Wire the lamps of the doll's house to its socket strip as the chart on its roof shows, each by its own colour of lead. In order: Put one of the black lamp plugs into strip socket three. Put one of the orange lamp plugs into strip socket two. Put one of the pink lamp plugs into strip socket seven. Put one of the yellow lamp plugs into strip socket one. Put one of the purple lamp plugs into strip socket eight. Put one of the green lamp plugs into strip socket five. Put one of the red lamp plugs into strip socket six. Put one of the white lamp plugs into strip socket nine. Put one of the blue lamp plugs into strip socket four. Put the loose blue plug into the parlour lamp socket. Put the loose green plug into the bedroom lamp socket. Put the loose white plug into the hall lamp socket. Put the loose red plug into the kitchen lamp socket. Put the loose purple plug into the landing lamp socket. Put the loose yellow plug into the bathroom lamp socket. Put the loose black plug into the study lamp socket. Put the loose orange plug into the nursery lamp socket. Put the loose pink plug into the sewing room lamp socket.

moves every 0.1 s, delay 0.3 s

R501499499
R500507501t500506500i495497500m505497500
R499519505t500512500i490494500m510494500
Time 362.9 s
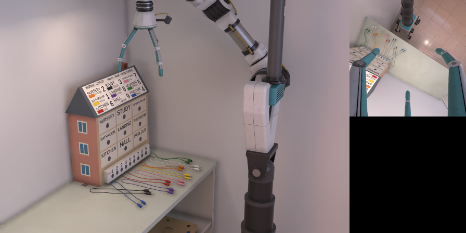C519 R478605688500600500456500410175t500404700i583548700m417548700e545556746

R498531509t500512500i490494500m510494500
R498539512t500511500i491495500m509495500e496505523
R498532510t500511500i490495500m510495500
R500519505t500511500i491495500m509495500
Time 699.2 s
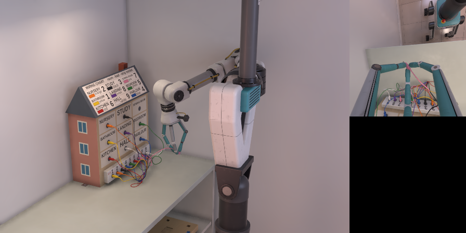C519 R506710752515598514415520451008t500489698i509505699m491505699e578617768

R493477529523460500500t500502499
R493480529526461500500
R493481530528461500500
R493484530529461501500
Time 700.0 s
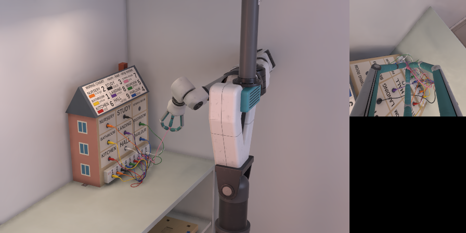C519 R498694778478577560487558420009t500489698i509506699m491505699e595618765

R489490530519464493500e538496481
R487490529518466489500e528497485
R485491528519468485500
R483491527524471484500t500501500
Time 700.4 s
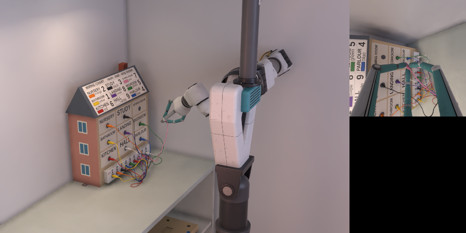C519 R493689790451560563520578441009t500489698i509506699m491505699e611617759

R480493526527474484500i486497495
R476494525523481489500
R472495524516488494500
R474496519508494498500
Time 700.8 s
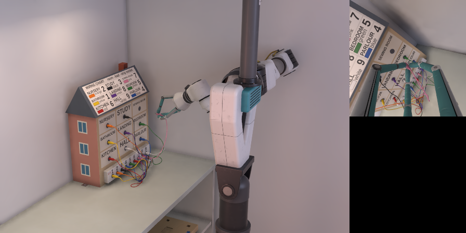C519 R486686800438556556552582476009t500488699i509505699m491505699e617616756

R478497514
R486497507
R493497503
R497498500
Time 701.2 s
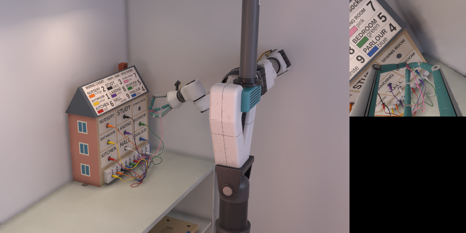C519 R477685808435551556561579499009t500488699i509506699m491505699e610617760

hold
hold
hold
hold
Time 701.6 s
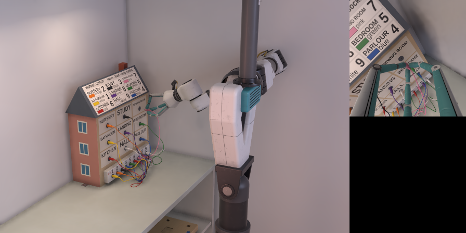C519 R474685810434550556561580499009t500488699i509506699m491505699e607617761

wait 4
R499497499500501498500t500507497i478493491m521494491
R497496499499502495500t500509497i476492490m523493490
R496495499498502494500m524493490
R495496499497502493500i475492489
R495497499i476493490m523493490
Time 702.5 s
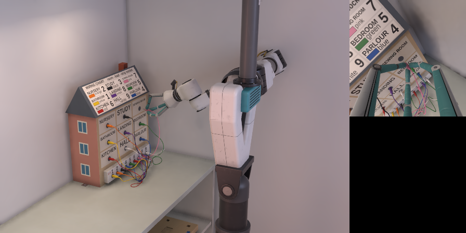C519 R474685810435551556562579499008t500490698i509505699m492505699e606617761

R495497501i477493490
R494498502500501499500m523494490
R493498503t500506498
R492498502
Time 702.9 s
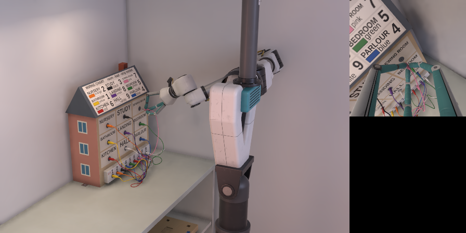C519 R472684811440557556566575495007t500490698i509506699m492505699e603617763

R492498503i477494490
R492497502
R493497502t500505498
R494497501
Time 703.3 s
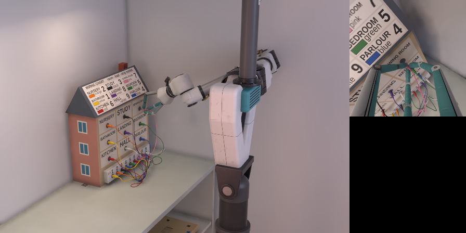C519 R470684812441558556567574495007t500490698i509506699m492506699e600618764

R495498501
R497499500
R501499499
Rt500503499
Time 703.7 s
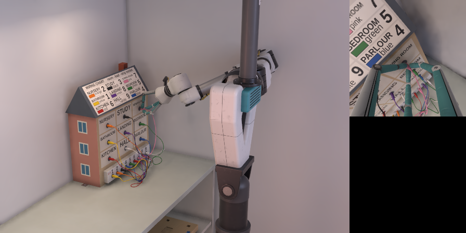C519 R468684813441558557567574495007t500491697i508507699m492507699e598618764

Ri476493490
hold
hold
R502499498501499502500t500502500i488496496m512496496
R504500497501499503500t500501500i500500501m501500500
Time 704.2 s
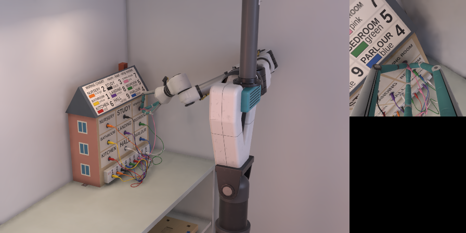C519 R467684813441558556567574495008t500491697i508507699m492507699e598618764

R507501497503498505500t500499500i501501500m499501500
R509501495503497506500t500499500m499501500
R508501495t500498500i500501499
hold
hold
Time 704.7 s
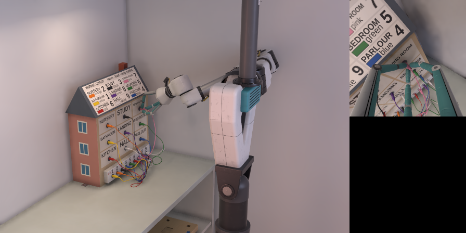C519 R468684813439555557565576497010t500490698i510507700m490507699e599618764

Rt500499500i502500500m498501500
Rt500498501i503500500m497501500
Rt500498501
Rt500498501
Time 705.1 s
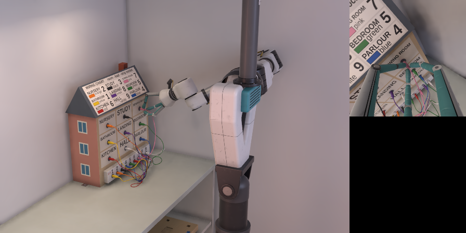C519 R470685812435552556562578499012t500488698i510508699m490507699e602618763

Rt500498501
Ri501500501
Rm499500500
Rt500499500
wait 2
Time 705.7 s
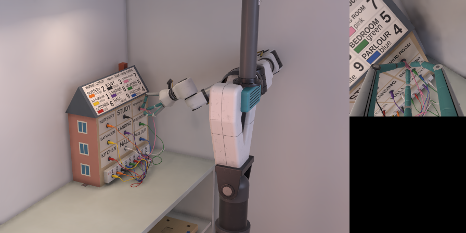C519 R470685812435552556562578499019t500484699i514508700m486508699e602618763

R501498498t500505500i495497499m503497500
R502499498
Rt500505500i495497500m504498500
Rt500505500i496498500m504498500
R500498499t500500499i496498500m504498500
R499497499t500499500i496497500m504498500
R497497499t500501500i499499500m500501500
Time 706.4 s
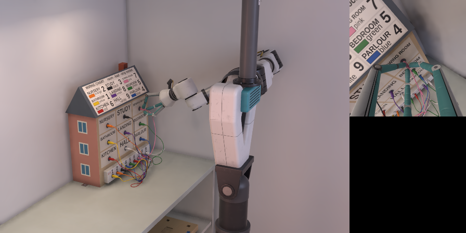C519 R470685812435552556562578499010t500488700i509505699m489506699e602618763

R496497500501500501500t500508498i492495496m507496497
R496497500t500514495i485491492m515491493
Rt500516494i479487490m521487490
R498498499500500500500t500515494
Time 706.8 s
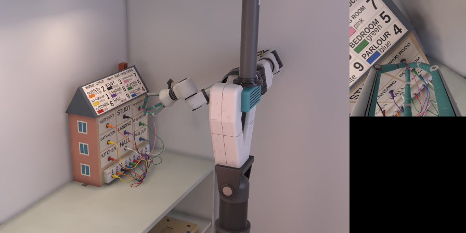C519 R470684812435552556562578499007t500489700i507504700m492505700e602618763

Rt500510496i485490493m515491493
Rt500504499i492494497m508495497
hold
R498497499i492494497m508495497
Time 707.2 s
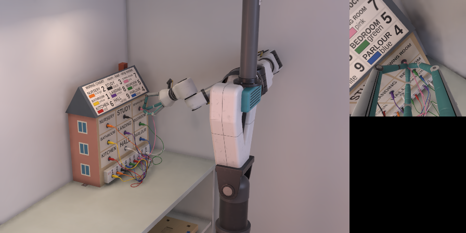C519 R469684812435551557562579500003t500494698i506505699m493505699e602618763

R497495499
R495495500
R493495501
R493496501
R492497502
R492497502
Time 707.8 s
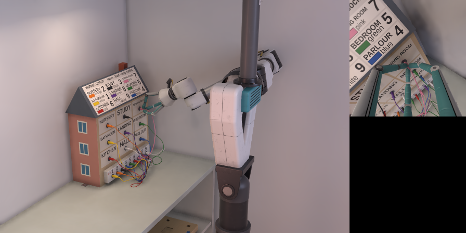C519 R469684812435551557562579499004t500493698i507505699m492505699e601618763

R492497502t500503499m508492497
R496499500i491492496
R501500498
R502500498i492492496
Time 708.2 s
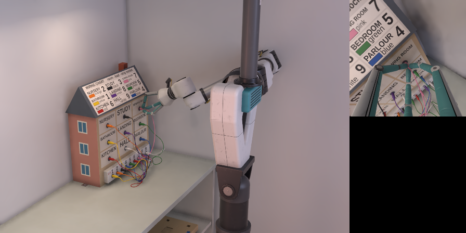C519 R468683813436551557562578499005t500494698i507506699m492507699e600618764

R501500498
Rt500505498i492495497m508496497
hold
hold
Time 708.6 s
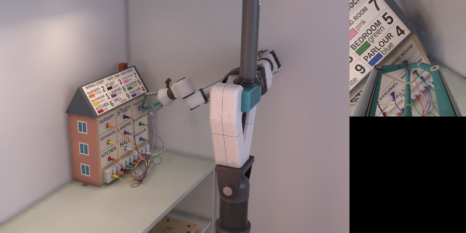C519 R468684813435551557562579500004t500492699i507505699m492505699e601618764

Rt500503499i496498498m504498498
Rt500500501i500499500m500499500
Rt500499500i501500500m499500500
Rt500498500i501500500m499501500
Rt500498500i502501500m498501500
Rt500497500i502501500m497501500
Rt500495500i505503500m496502500
Ri504502500m497502500
hold
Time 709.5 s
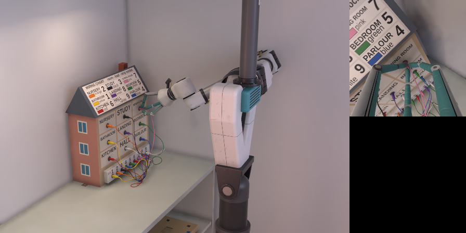C519 R468684813435551557562579500008t500490699i509505699m491505699e601618763

hold
R503497497
R509497494
R517495489
R526495484
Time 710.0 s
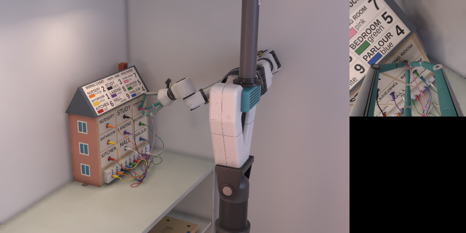C519 R468684813435551557562579500018t500485699i514508699m487508699e601618763

R534494478
R540494474
R541494472
R536494474
